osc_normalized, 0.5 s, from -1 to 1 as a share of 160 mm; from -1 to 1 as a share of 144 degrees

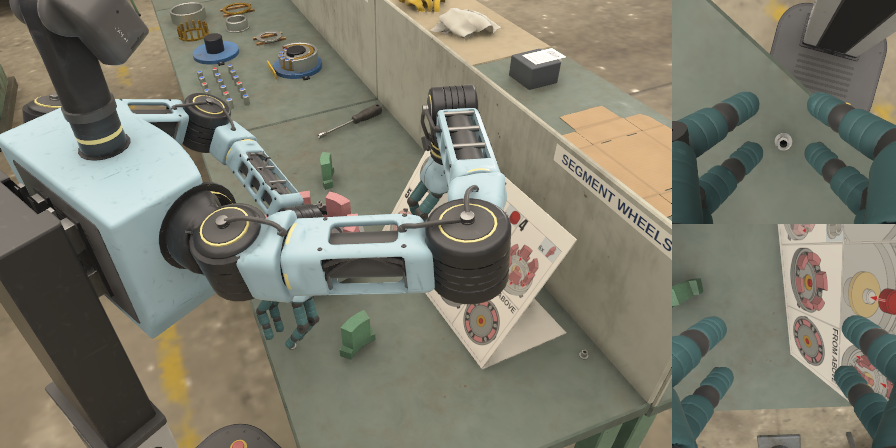R 469 -281 251, 0 0 -100, 87 -50 0, 69, tips 19 -42 131, 19 43 131, -19 42 131, -19 -43 131. L 202 -115 59, -41 -10 -90, -25 97 0, 28, tips 19 22 131, 19 -23 131, -19 -22 131, -19 22 131. Base. Camera -199 -697 919, 53 55 -65, 68 -73 -7

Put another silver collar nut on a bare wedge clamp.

[0.000, 0.000, 0.000, 0.000, 0.000, 0.000, -0.23, 0.000, 0.000, 0.000, 0.000, 0.000, 0.000, 0.000, 0.000, 0.000, 0.000, 0.000, 0.000, 0.009, -0.009, -0.155, 0.001, 0.001, 0.036, 0.64, 0.000, -0.024, 0.004, 0.000, 0.011, -0.002, 0.000, 0.011, -0.002, 0.000, -0.013, -0.002, 0.000, 0.000, 0.000]
